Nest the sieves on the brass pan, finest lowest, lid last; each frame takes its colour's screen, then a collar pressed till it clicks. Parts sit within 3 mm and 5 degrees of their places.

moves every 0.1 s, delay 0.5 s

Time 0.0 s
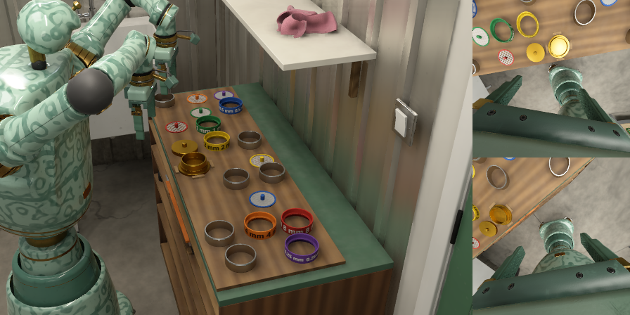C533 R439694583500600500488500401110e426632511 L447696649500600500488500401110e412645712

hold
B502502504
B506506516
R500500501 L500500501 B511511531
B515516545
B519521557
B522524565
B524526568
B523526568
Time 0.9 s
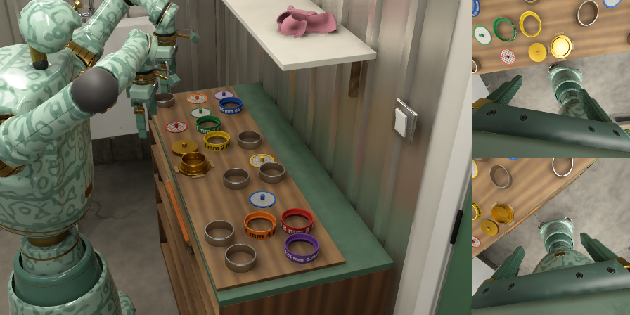C533 R440694584500600501490501400110e429632514 L447695651500600500489500401110e411644714

B522524564
B519520556
B515516543
B510511528
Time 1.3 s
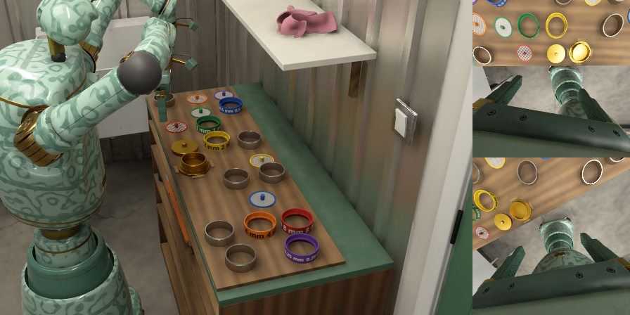C533 R449694609499600500508500400110e448632533 L445696676500600500507500400110e400645729

B505505513
hold
hold
hold
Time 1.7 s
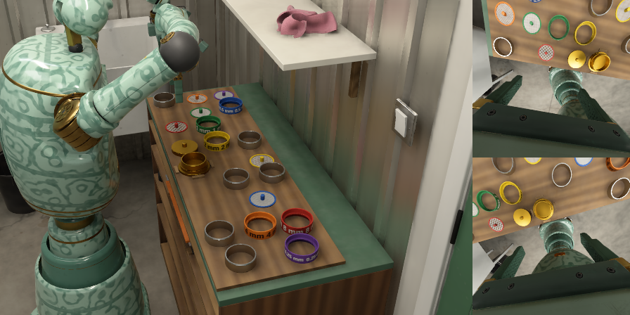C533 R454694635499600500525500403110e467632561 L438696699500600500524500403110e384645744

L500500501
hold
hold
hold
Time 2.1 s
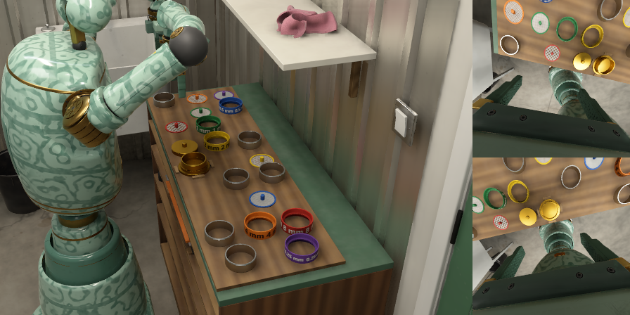C533 R455694640499600500529500404110e471632569 L436696704500600500528500404110e379645748

hold
hold
R500502500e497498500 L500502500e502505502
R500508500e494497500 L500508500e505516504
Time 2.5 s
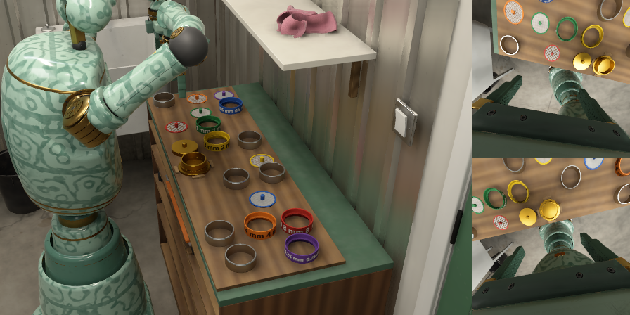C533 R455694639499600500528500404110e471632569 L436696704500600500528500404110e379645748

R500514500e493500501 L500514500e507526507
R500514500e494502500 L500515500e508528507
Re494499500 Le506522505
R498501499 L498501499
R498499499
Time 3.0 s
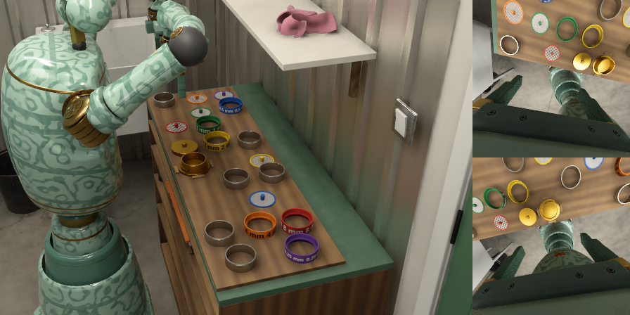C533 R455694639499600500528500404110e471632569 L436696704500600500528500404110e380645748

hold
hold
R505503494500500500494 L506506498500500500460
R511506487500499500500 L512513494500500500460
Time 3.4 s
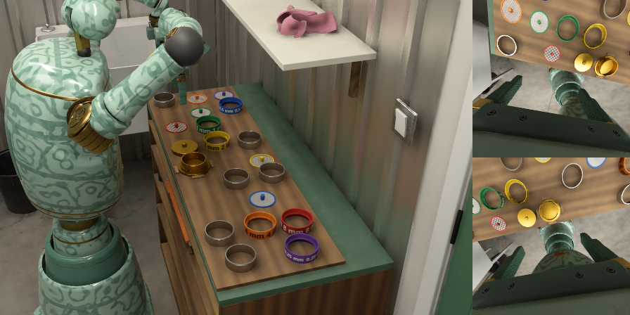C533 R455699640499600500528500404110e468632569 L437701704500600500528500404110e382655751

R519511478500498500500 L520522490500500500460
R526515471500498500500 L526528488500500500460
R531518466500497500500 L531534486
R534519462500497500500 L534537484
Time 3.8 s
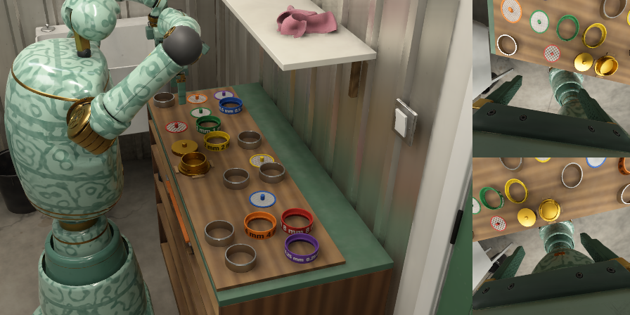C533 R455699639499600500528500404110e468631569 L436701704500600500528500404110e382656751

R534520461499497500500 L535539483
R534521461499497500500 L535539485
R534521461499497500500 L535539495
R535520461499497499500 L534537507500499499500
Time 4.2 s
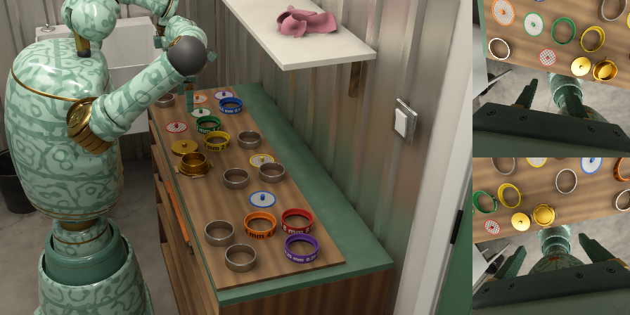C533 R462703631499600500530501405104e472636560 L444709700499600500528500404037e391656750

R535520462499497499500 L529530524
R534520462500497500500 L523522540
R534520461500497500500 L517515550
R534519461499497499500 L513511554
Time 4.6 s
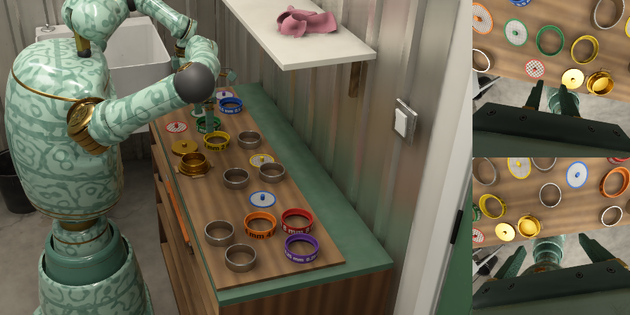C533 R474711618499600501534501406104e476646544 L456723695499600500528501404031e409661745

R534520461499498499500 L511510554
R534520462499498499500 L511510555
R535520462500497500500 L511509555
R535519462500497500500 L511509554
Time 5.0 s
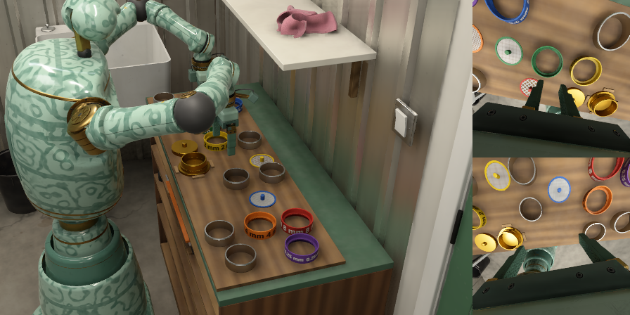C533 R489719602499600500538501408104e476656530 L469737700499600500528500404031e414669745

R535520461499497499500 L511509554501499500500
R535520461499497499500 L511509554
R535520462500497499500 L512509554
R535519463500497499500 L511510553
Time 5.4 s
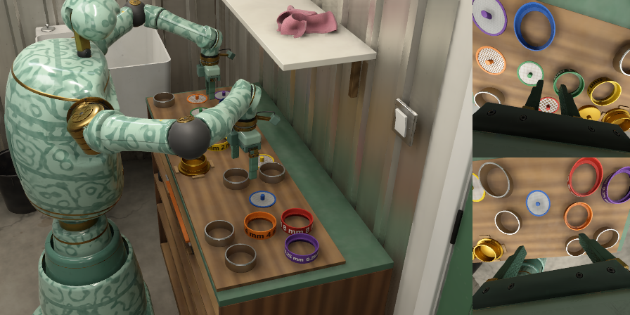C533 R503728586499600500542501409104e473666520 L475742721500600499528499404031e409675748

R535519462500497499500 L509509547
R534519463500497499500 L508509539
R530518467500498499500 L506508528
R525516473499498499500 L503508518
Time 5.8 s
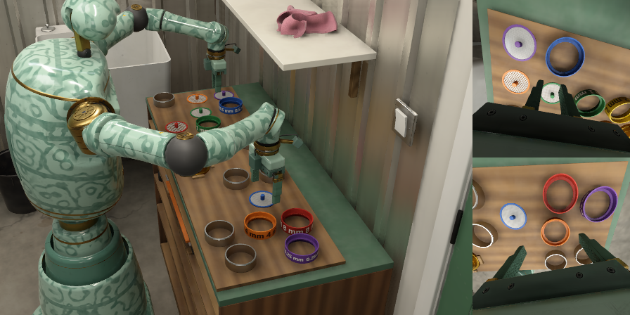C533 R520738568499600500547500412104e472673515 L481746746499600499529500404031e410680748

R518512482e507505510 L502505509
R511510490500499499500 L500503504
R506506496 L500501501500500500500
R502504499
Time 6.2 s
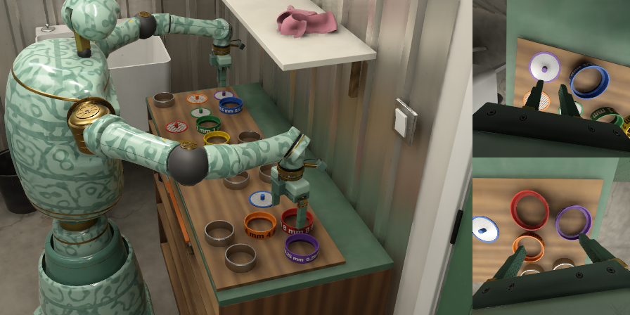C533 R534746552499600501551501414104e473680516 L486751765500600499529499404031e418685744

hold
hold
hold
hold
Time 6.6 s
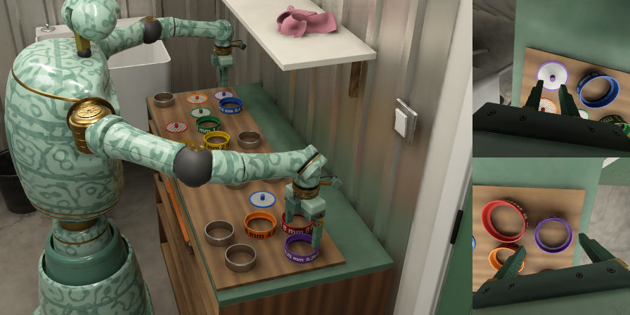C533 R542752544499600500552500415104e476683520 L487753770500600500529500404031e421688742

hold
hold
L499499500
R499498501 L499498500
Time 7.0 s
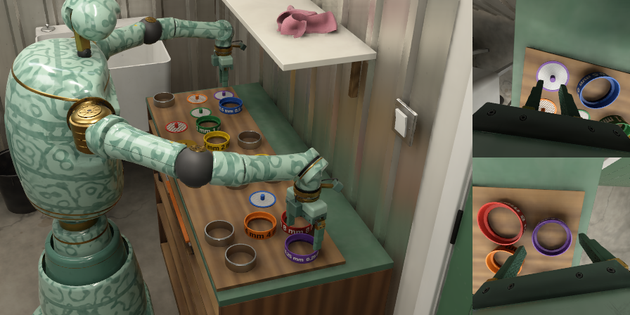C533 R543753543500600500553500415104e476683520 L487754770500600500529500404031e422688742

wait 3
R499509498
R498518497
R498523498
R499520499
R499515500
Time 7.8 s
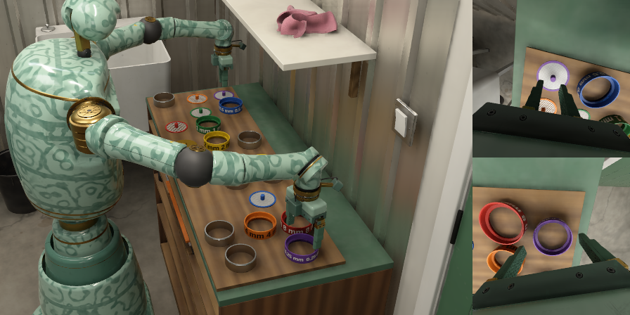C533 R543753544500600500553500415104e476683520 L487753770500600500529500404031e421688742

R499509500500500500474
hold
R500499500
hold
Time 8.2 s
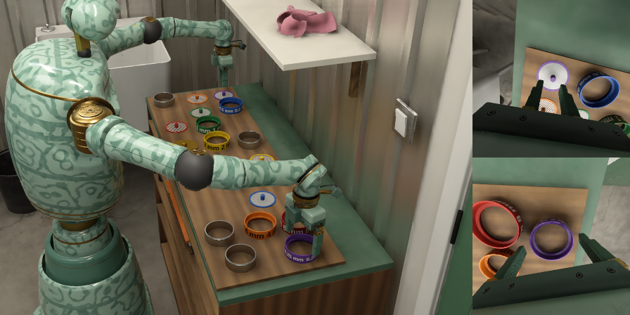C533 R543759543500600500552500415104e476686520 L487753770500600500529500404031e421688742

R500497500
R499489500
R498481501
R493473508
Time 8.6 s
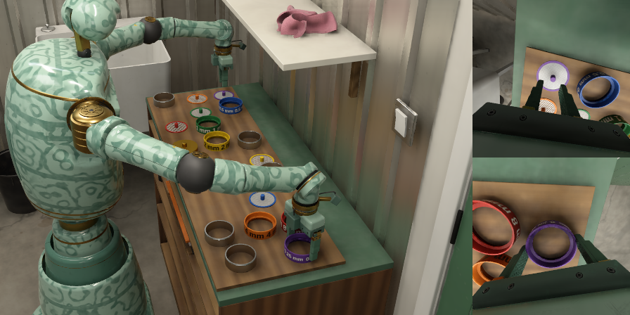C533 R542763543499600500552500415089e476688521 L487753770500600500529500404031e421688742

R486470518
R476476530500500500500
R469486539e494485493
R465493544
R464496546
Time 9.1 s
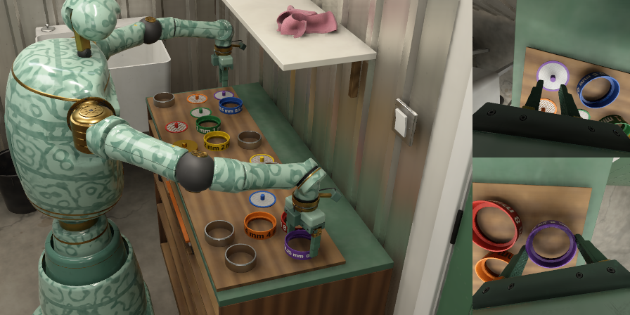C533 R542760543500600500552500415089e476686520 L487753770500600500529500404031e421688742

R463498546
R464498546501500500500
R464498546
R463498546
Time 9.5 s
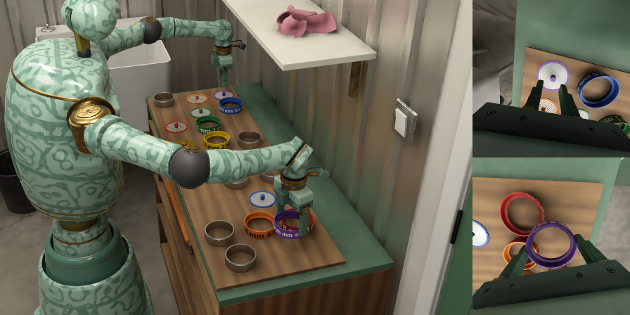C533 R534750554501600500552499415089e473681516 L487753770500600500529500404031e421688742

R464498546
R464498546
R463498546
R463498546
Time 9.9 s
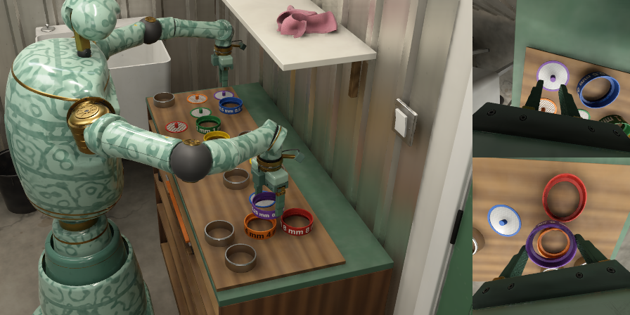C533 R519749573500600500552499415089e474678518 L487753770500600500529500404031e421688742

R464498545e513489537
R464497545
R464497545
R464497545501500500500
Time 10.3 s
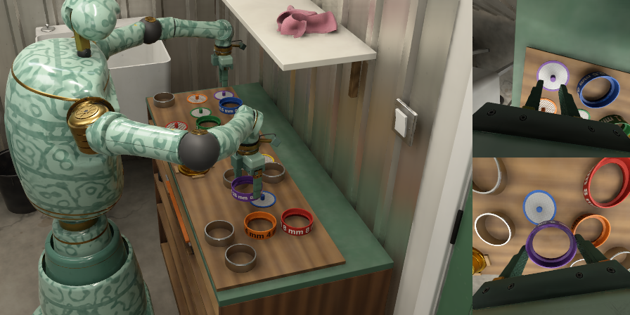C533 R506748589500600500552499415089e479675526 L487753770500600500529500404031e421688742

R464498546
R465498545
R467499541
R471500537
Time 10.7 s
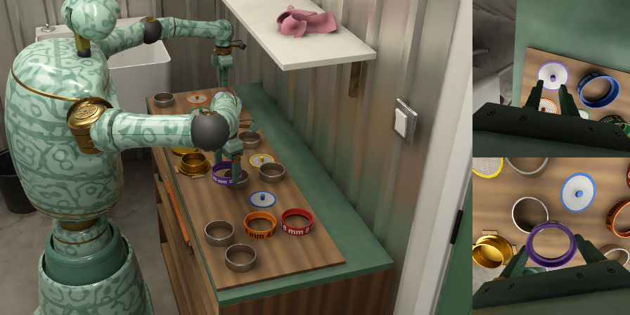C533 R489748610500600499552499415089e484671541 L487753770500600500529500404031e421688742

R477504529
R484507520
R491507510
R497506504
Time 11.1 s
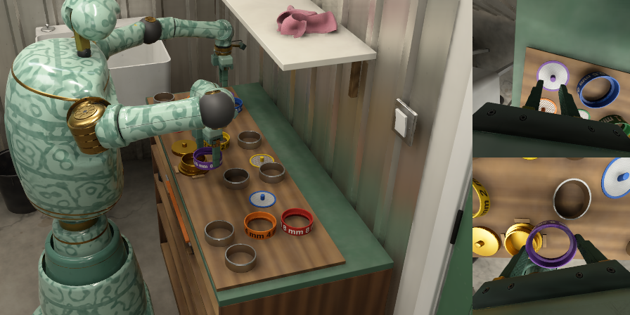C533 R475747629500600499552499415089e487668562 L487753770500600500529500404031e421688742

R499504501
R500502500
hold
R500500499
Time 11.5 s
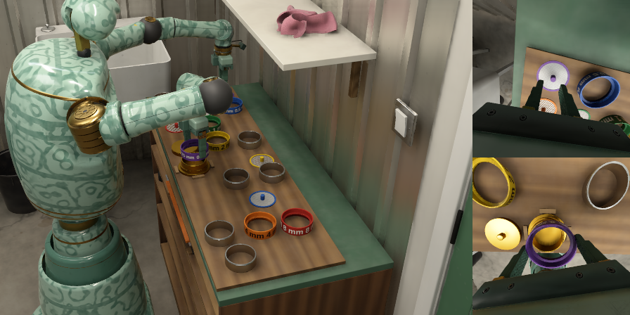C533 R465749641500600499552499415089e485668577 L487753770500600500529500404031e421688742

hold
hold
R499504500 L500509498
R499509500 L501518496
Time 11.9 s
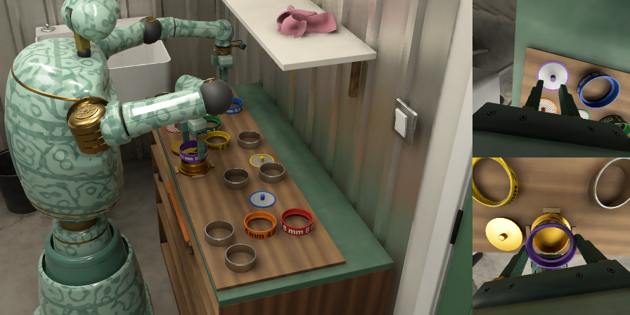C533 R464751642500600500552500415089e485670578 L487753770500600500529500404031e421688742

R499512500 L501522497
R499512500 L500520499
R499510500 L499515499
R499508500 L500509500
R500505500 L500504500
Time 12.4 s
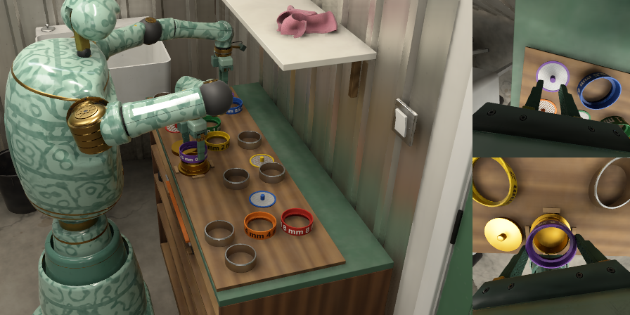C533 R464752642500600500552500415089e485670578 L487756770500600500529500404031e422688741

hold
hold
hold
R500500499500500499520 L500499500500500500469
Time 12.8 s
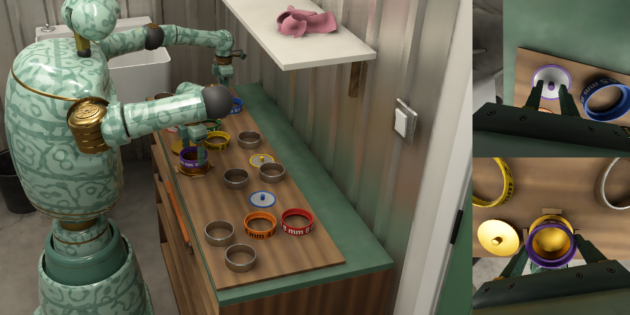C533 R464757642500600500552500415089e486674579 L487763769500600500529500404031e423693740

L500498500
R500499500 L500497500
R499496500 L499496500
R500488500 L499489499
R502481499 L499482497
